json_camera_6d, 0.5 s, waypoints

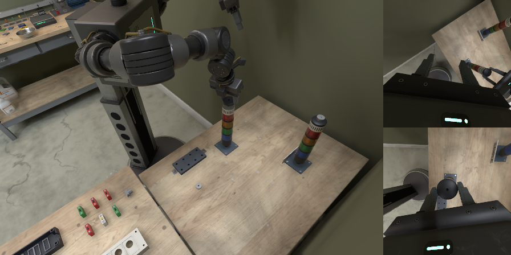R 146 -111 850, 26 45 86, 81 39 -45, 49. L 195 -427 888, 46 63 62, -11 73 -67, 62. Base. Camera 862, -8 -67 -73
{"right": {"position": [0.146, -0.111, 0.850], "rotation": [0.530, -0.807, 0.261, 0.808, 0.386, -0.446], "gripper": 0.049}, "left": {"position": [0.195, -0.427, 0.888], "rotation": [0.883, -0.240, -0.404, -0.107, 0.735, -0.670], "gripper": 0.062}, "base": [0.000, 0.000, 0.000]}

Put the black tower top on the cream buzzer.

{"right": {"position": [0.147, -0.100, 0.863], "rotation": [0.530, -0.807, 0.260, 0.807, 0.385, -0.448], "gripper": 0.044}, "left": {"position": [0.195, -0.427, 0.888], "rotation": [0.883, -0.240, -0.404, -0.107, 0.734, -0.670], "gripper": 0.062}, "base": [0.000, 0.000, 0.001]}
